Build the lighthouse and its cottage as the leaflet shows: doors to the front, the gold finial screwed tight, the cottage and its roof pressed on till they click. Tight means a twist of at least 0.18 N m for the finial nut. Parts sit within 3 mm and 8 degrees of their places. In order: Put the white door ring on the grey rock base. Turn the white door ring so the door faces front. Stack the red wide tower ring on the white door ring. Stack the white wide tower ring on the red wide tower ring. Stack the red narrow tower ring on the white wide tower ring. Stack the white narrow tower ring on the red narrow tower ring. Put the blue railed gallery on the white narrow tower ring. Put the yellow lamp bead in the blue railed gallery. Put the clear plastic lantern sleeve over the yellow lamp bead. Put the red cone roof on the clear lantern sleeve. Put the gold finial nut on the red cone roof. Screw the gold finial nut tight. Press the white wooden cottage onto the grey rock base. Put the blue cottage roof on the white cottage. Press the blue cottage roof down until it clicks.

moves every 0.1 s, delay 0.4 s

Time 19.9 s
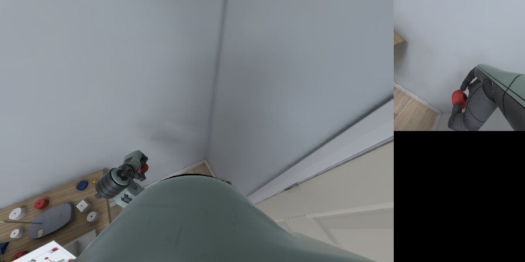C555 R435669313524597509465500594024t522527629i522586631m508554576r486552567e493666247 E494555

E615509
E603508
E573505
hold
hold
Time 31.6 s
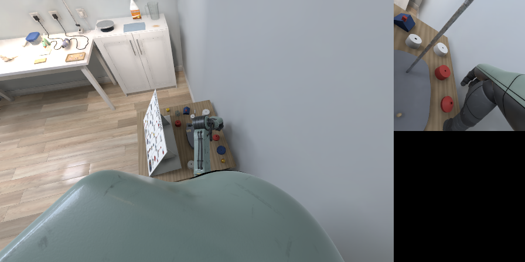C558 R529694369523597488546500589077t521491649i519622649m508552589r487549579e506662265 E535558

R499492507502503503500t500508501i500497500
R498483516504506507500t500512501i500494500
R497475525506509511500t500514501i500492500
R496470532508511514500t500512500i500493499
R493469537510515514500t500511500i500493499
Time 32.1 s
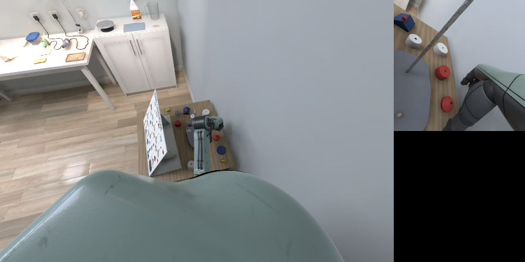C558 R528693371521597489548500588078t520489648i520620650m508552589r487549579e506662266 E535558

R489472540510519512500t500505500i500492500
R485477543511523511500t500505500i500495500
R483484544511526509500t500504500i500495500
R485495538510527506500t500501500i500499500
R487505532509528504500t500505500i500494500m500500499r500500498
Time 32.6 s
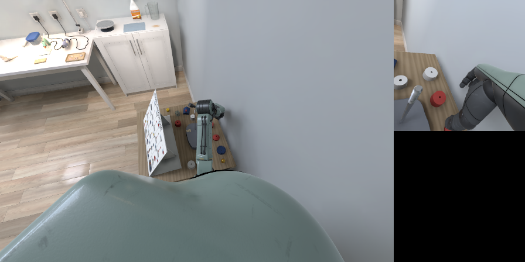C558 R524678389496600503569500573053t520507649i520607650m508552589r487549579e507656284 E535558

R490514526508528503500t499501500i499498500m500500501r500499500
R492519521507527502500t500503500i500497500m500501500
R494521515506525500500t500499500i500501500m500500501r500500501
R495521512506523500500
R495521509506521500500t500499500
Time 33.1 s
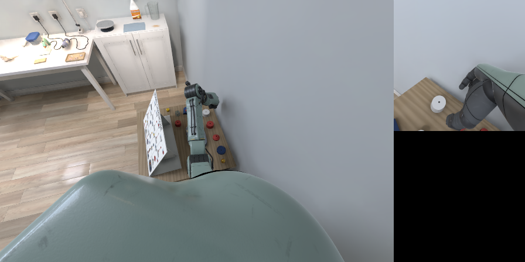C558 R516677411492597525596501528045t520512649i520600650m508552589r487549578e501646302 E535558

R497521503511518499500
R498521497516515497500
R498518494515511497500
R499512495511507498500
R500507498505504499500
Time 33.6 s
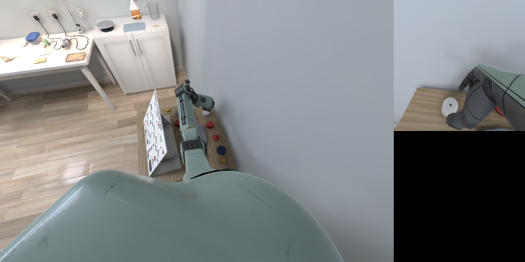C558 R514689417506592539599500485046t520511649i520601650m508552590r487548579e495638310 E535558

hold
R500500500500500500500
hold
R501500500
R505507501
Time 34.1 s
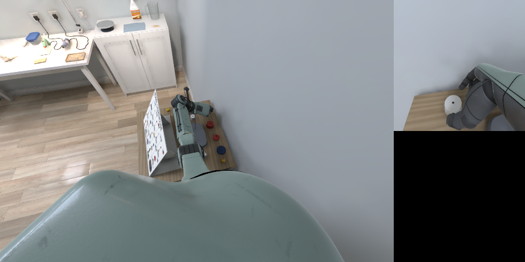C558 R514694416515584552596500473046t520511649i520601650m508552590r487548579e493641307 E535558

R509515503t500502500i500499500
R508518505t500503500i500498500
R505519506t500507500i500494500m500500498r500500498
R502517505t500501500i500498500m500501500r500500501
R501514504t500505500i500496500m500500499r500500499
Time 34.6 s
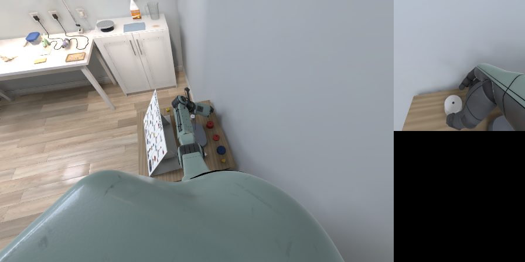C558 R516698417515584552596500473046t520511649i520601650m508552590r487548579e494640308 E535558

R501507502t500498500i500502500m500500501r500500501
R501502500
hold
Rt500502500i500498500
Rt500505500i500495500
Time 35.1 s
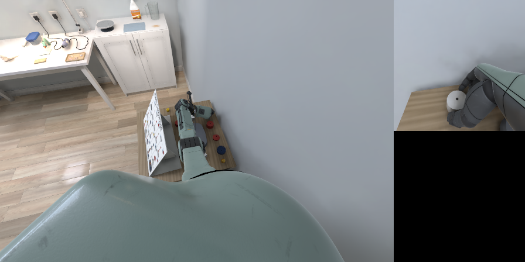C558 R518706419515584552596500473039t520517649i520596650m508553589r487549579e493636313 E535558

hold
Rt500504500i500495500
Rt500504500i500495500
Ri500495500
Rt500499500i500499500
Rt500504499i500495499m500500499r500500499
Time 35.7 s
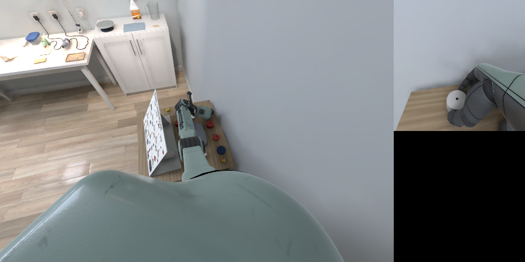C558 R518706419515584552596500473036t520519649i520594650m508552590r487549579e494636313 E535558

Rt501510498i501490498m500500496r500500496
Rt501513498i501488498
Rm500500496r500500496
Rt500513498i501487498m500500496r500500497
Rm500500496r500500497
Rm500500496r500501497
Rm500500496r500501497
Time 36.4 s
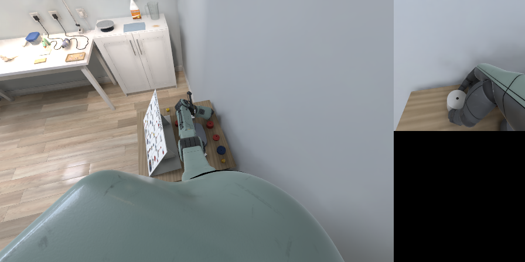C558 R518706419515584552596500473031t520521648i520590650m508553586r487549576e493636313 E535558

R500498500
R499489498m500500497r500501497
R499478497499500500500m500501497r500501497
R499468502495501501500
R500461509490502503500m500501498r500501498
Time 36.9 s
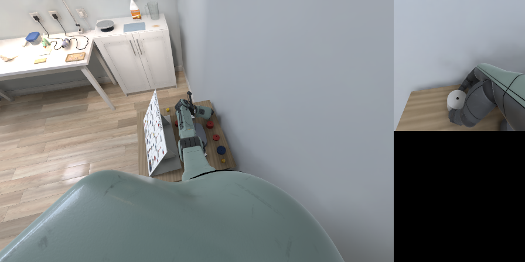C558 R518706419515584552596500473031t519521648i519590650m508553580r487550571e494636313 E535558

R501458515486499504500
R501461516485495504500
R499467508490492502500
R499475498497489501500
R499480494501488500500
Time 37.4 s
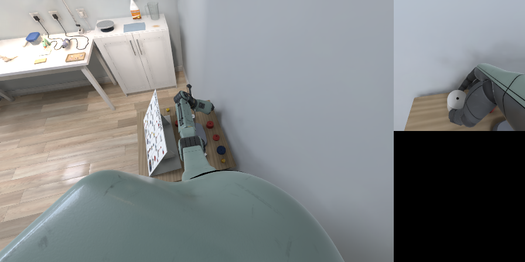C558 R517690421512589543596500472032t519521648i519590650m508554576r486551567e494630318 E535558

R499480494502488499500
R499480494502488500500
R498476493502485500500
R498472491502482500500
R497470488502481500500
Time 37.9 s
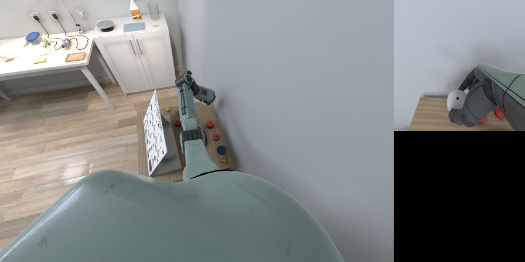C558 R516675422503594535600500491032t519521648i519590650m508554576r486551567e496634316 E535558

R496470485502480500500
R495470483502478501500
R494471478503477502500
R492473472504477503500
R490475467505476504500
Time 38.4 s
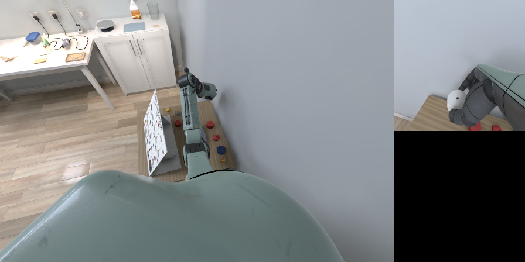C558 R514660417491592537597500523032t519521648i519590650m508554576r486551567e500643305 E535558

R488477463505474504500
R487482461504474505500
R486490463503474506500
R486499468502474505500
R488506477501477504500
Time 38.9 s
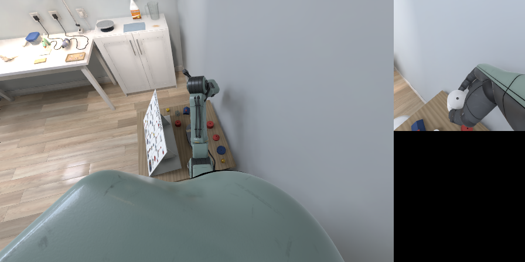C558 R509644402471589536577499563032t519521648i519590650m508554576r486551567e506652292 E535558

R490511486500481503500
R493511492500486502500
R496508495500491502500
R498504497
hold
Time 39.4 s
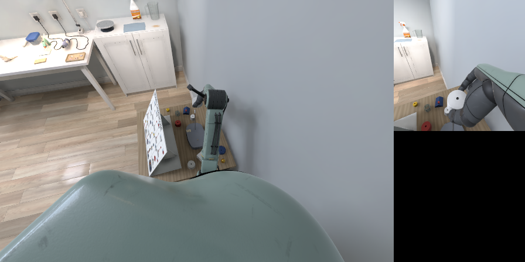C558 R500642384452585522541499591032t519521648i519590650m508554576r486551567e512657282 E535558

hold
hold
hold
hold
R500500500
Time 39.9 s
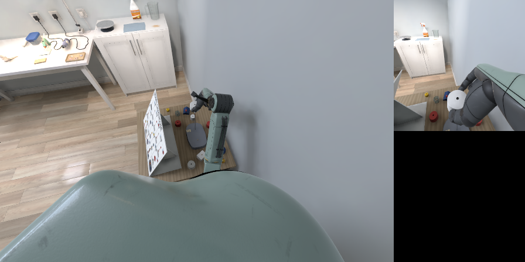C558 R498644382448584517530500595032t519521648i519590650m508554576r486551567e513657280 E535558

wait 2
R500504500
R499508501
R499509501
R500507500
R500507500
R500506500
R500504500
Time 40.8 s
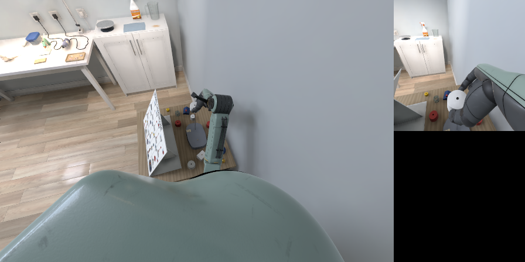C558 R498647382448584517530500595032t519521648i519590650m508554576r486551567e512658279 E535558

hold
hold
hold
R500511500500498500500t502513498
R500523500500496500500
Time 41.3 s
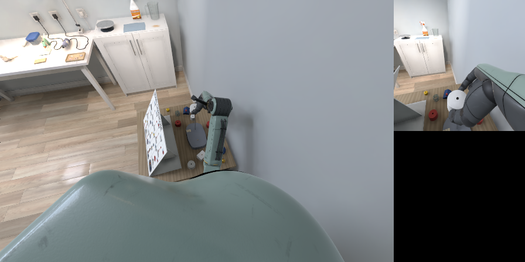C558 R498650382448584517530500595032t519521648i519590650m508554576r486551567e512659277 E535558

R501534500500494500500
R500542501500492500500
R500547501500491500500
R500548501500492500500
R500548500500492500500
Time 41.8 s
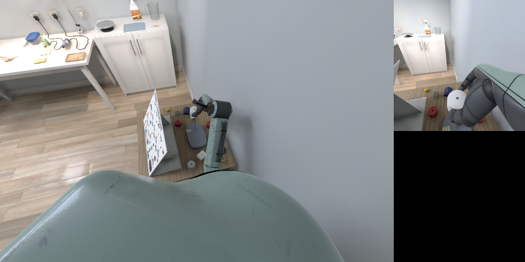C558 R498659382447584513524500597032t520521648i519590650m508554576r486551567e512660273 E535558

R500547500501492500500
R500543501501494500500
R500538500500497500500
R500529500
R500519500
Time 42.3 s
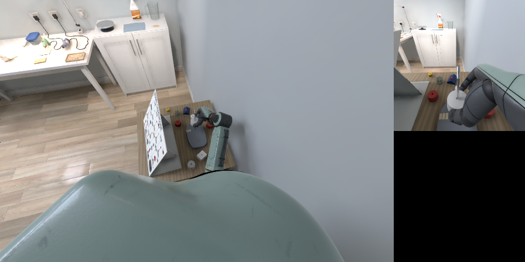C558 R498686382446584504508500600032t520521648i519590650m508554576r486551567e512661268 E535558

R500510499
R500503499
hold
hold
R500500500500499500500t500509499i501490499
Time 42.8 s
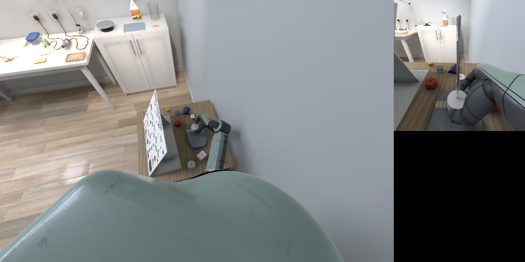C558 R498700382445584502505501600032t520521648i519590650m508554576r486551567e512662267 E535558

Rt500503500i500497500
Rt500499500i500501500
hold
Rt500499500i500501500
Ri500501500
Rt500498500i500502500
